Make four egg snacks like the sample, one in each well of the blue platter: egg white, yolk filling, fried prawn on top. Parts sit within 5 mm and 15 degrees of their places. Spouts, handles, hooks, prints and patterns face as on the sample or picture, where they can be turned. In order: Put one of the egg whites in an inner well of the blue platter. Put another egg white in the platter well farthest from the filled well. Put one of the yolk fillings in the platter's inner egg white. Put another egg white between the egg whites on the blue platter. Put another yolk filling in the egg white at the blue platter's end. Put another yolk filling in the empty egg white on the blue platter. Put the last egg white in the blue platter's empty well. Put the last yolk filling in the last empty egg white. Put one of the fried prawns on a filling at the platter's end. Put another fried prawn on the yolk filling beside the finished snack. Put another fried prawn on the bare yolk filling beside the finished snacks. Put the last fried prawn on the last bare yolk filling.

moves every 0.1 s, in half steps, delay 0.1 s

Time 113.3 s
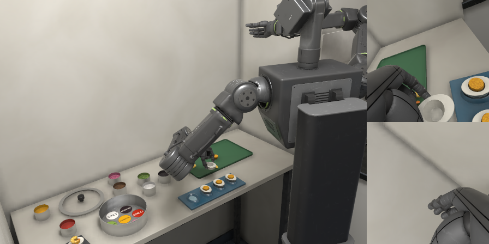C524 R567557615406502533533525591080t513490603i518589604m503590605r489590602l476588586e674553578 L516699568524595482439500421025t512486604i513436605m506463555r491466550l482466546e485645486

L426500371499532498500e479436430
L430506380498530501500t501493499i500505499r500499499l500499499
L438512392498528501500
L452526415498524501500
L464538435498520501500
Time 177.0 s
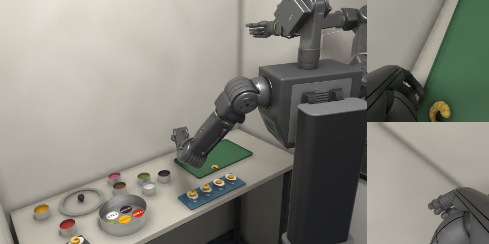C524 R567557615406502534533525591080t513490603i518589604m503590605r489590602l476588586e674553578 L490714614498600500499500400025t513487590i513435592m505463562r491466555l482467550e499655519

L501498497503450488500
L501500497503450488500
L501498497505450487500
L501498497505448488500
L501500497505448488500
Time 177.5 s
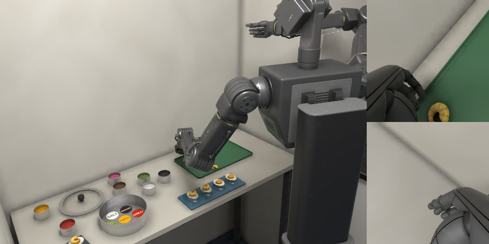C524 R567557615406502534533525591080t513490603i518589604m503590605r489590602l476588586e674553578 L490714615508600503533500406025t513487590i513435592m505463562r491466555l482467550e506660518

L501500497505448488500
L501498497508450489500
L501498497508450489500
L501498497509450491500
L501498497509448491500e545512509
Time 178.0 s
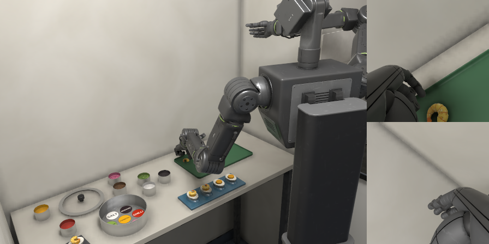C524 R567557615406502534533525591080t513490603i518589604m503590605r489590602l476588586e674553578 L491714615513598511564500423025t513487590i513435592m505463562r491466555l482467550e515664518

L503500496509448491500e528506507
L503500496510448493500e512502505
L503500496510452493500e504500505
L501498497511456495500e503500505
L501498497509462496500
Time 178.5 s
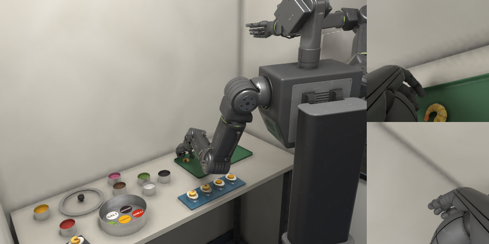C524 R567557615406502534533525591080t513490603i518589604m503590605r489590602l476588586e674553578 L491714615513597522587500450025t513487590i513435592m505463562r491466555l482467550e520665518

L502498499507468496500e504498509
L502498499505476497500
L500498500504482500500e492496506
L499498498
hold
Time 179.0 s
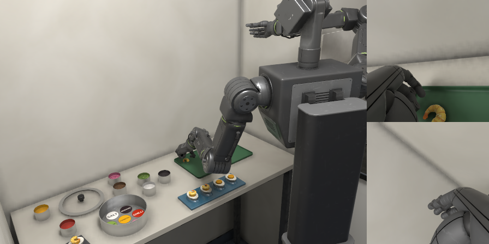C524 R567557615406502534533525591080t513490603i518589604m503590605r489590602l476588586e674553578 L491714615510595529595500468025t513487590i513435592m505463562r491466555l482467550e521665519

L501498497502498499500
hold
hold
hold
L501514497
L501526497498498501500
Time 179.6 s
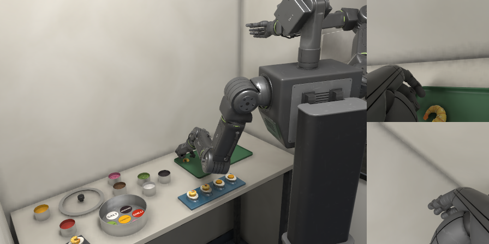C524 R567557615406502534533525591080t513490603i518589604m503590605r489590602l476588586e674553578 L491714615510595530595500469025t513487590i513435592m505463562r491466555l482467550e521665519

L501534497
L501530497t500499500i500503500
L501522497500498500500t500496500i501505500
L501514497
Li501505500
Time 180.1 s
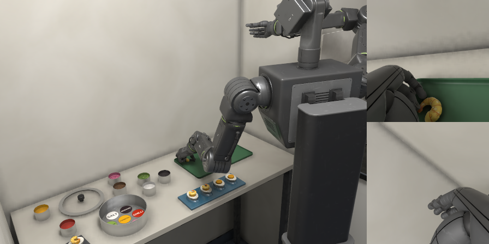C524 R567557615406502534533525591080t513490603i518589604m503590605r489590602l476588586e674553578 L491720615509595529595500470022t513485590i514438592m505463562r491466555l482467550e522665520

Lt500498500i500505500
L499500498t500498500i500505500
Lt501498500i500501500
Lt500499500i500502499
Lt500497499i501504498m500500497r500500498l501500498
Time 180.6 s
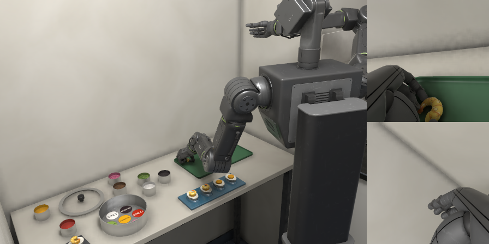C524 R567557615406502534533525591080t513490603i518589604m503590605r489590602l476588586e674553578 L491720615509595529596500470017t514482590i514442592m505463562r491466555l482467550e522665521

L501492497500502500500
L501478497500504500500t500496499i501506498r500500497
L501464497500512500500m500500497l501500498
L501456497500520500500r500500498
L501450497500532500500i501505499m500500497r500500498l501500498
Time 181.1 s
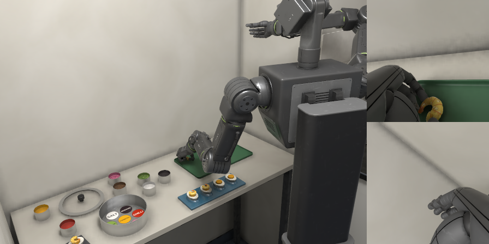C524 R567557615406502534533525591080t513490603i518589604m503590605r489590602l476588586e674553578 L491717615510595529594500467015t514481591i514443591m505463558r491466552l483467548e521665520

L504446494500540500500
L506446486500546500500m500500497r500500498l500500498
L512450479500550500500
L518454469500552500500
L524462462500552500500e433476446
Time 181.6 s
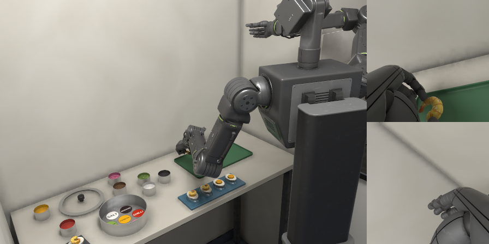C524 R567557615406502533533525591080t513490603i518589604m503590605r489590602l476588586e674553578 L492707613517595525582500442014t514480591i515443592m505463555r492466550l482467545e513664513

L525470456501552497500
L528480453501552497500
L529488450499552498500
L531494449499552498500
L531496449500552500500
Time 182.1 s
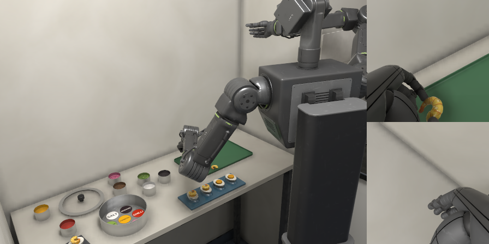C524 R567557615406502533533525591080t513490603i518589604m503590605r489590602l476588586e674553578 L497702604525595517556500417014t514480591i515443592m505463554r492467550l482467545e500659502

L533498448499550498500
L531498449499550498500
L531500449501550497500
L531500449501552497500
L531500449500552500500
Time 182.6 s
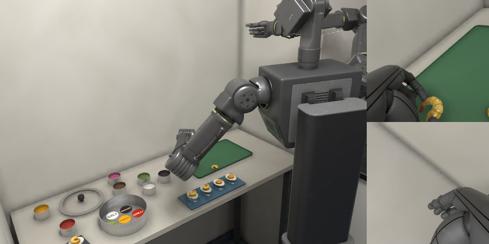C524 R567557615406502534533525591080t513490603i518589604m503590605r489590602l476588586e674553578 L504702594530595507524500403014t514480591i515443592m505463554r492467550l482467545e490651494

L531498449500550500500
L531500449500550500500
L531498449499550498500
L531498449499552498500
L531498449499552498500
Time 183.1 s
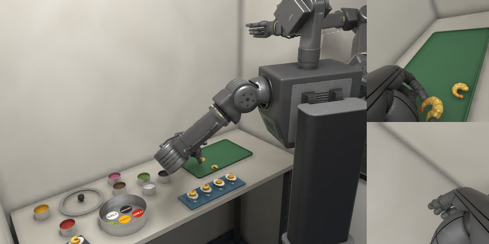C524 R567557615406502534533525591080t513490603i518589604m503590605r489590602l476588586e674553578 L510702584530595497489500401014t514480591i515443592m505463554r492467550l482467545e481642491

L533498448500552500500
L534498450500550500500
L534498450500550500500
L534498450499550498500
L531498449499552498500
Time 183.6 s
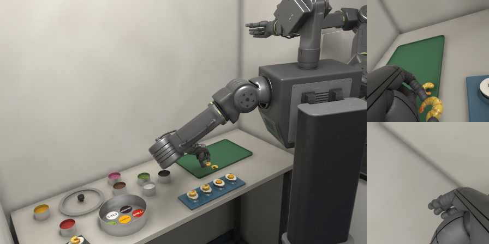C524 R567557615406502534533525591080t513490603i518589604m503590605r489590602l476588586e674553578 L516702574527595486456500410014t514480591i515443592m505463554r492467550l482467545e478637491

L531498449499552498500
L532500451500552500500
L534500450500550500500
L534502450500550500500
L532502451500548500500
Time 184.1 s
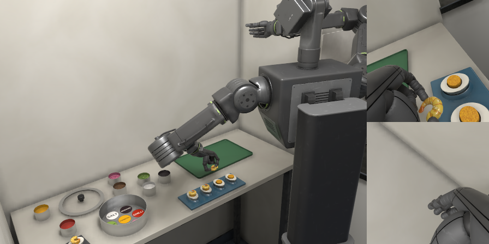C524 R567557615406502534533525591080t513490603i518589604m503590605r489590602l476588586e674553578 L522702563521595478427500431014t514480591i515443592m505463554r492467550l482467545e477636492

L529506455500546500500
L526508463500540500500
L521512470499534498500
L515514480498526501500
L507514488498520501500
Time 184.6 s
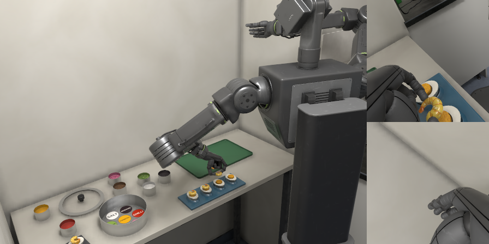C524 R567557615406502534533525591080t513490603i518589604m503590605r489590602l476588586e674553578 L526704556514595473411500455014t514480591i515443592m505463554r492467550l482467545e478637493

L505512493498514501500
hold
hold
hold
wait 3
L502500499
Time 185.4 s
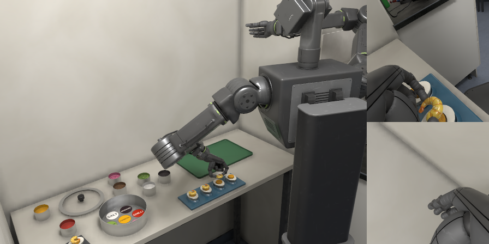C524 R567557615406502534533525591080t513490603i518589604m503590605r489590602l476588586e674553578 L527706555512595471407500462014t514480591i515443592m505463554r492466550l482467545e479639495

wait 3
L499512498506502499500
L499524498511504499500
L499530498513506498500
L500528500i500504499m500499500r500499499l500499500
L500518500t500499500i500501500m500499500
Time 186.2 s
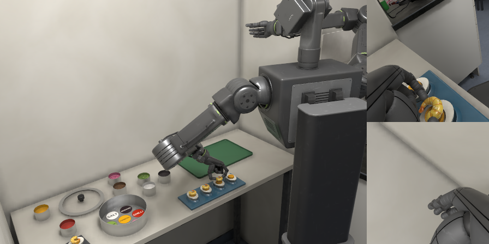C524 R567557615406502534533525591080t513490603i518589604m503590605r489590602l476588586e674553578 L527710555512596475407502464014t514480591i515443592m505463554r492466550l482467545e480640494

L500512500t500501500i500499500m500501500r500501500l500501500
L502504499t500502500i500499500m500501500r500501501l500501500
Lt500503500i500498500
Lt500503500i500498500
Lt499506500i499493499m500500501l500500501
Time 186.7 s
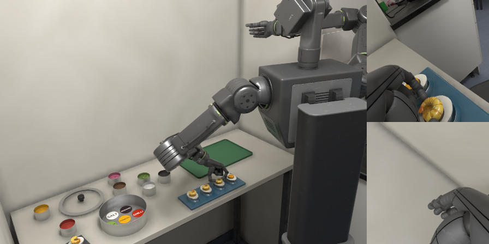C524 R567557615406502534533525591080t513490603i518589604m503590605r489590602l476588586e674553578 L527712555512596476406503465017t514482591i514441592m505464554r492467550l482468545e481641494

Lt499504500i499495499m500500504r500500503l501500501
Lt499502500m500500505l500499503
Lm500500505
L502490499502500499500m500500504r500500502l500500502
L502474499503500501500m500500503
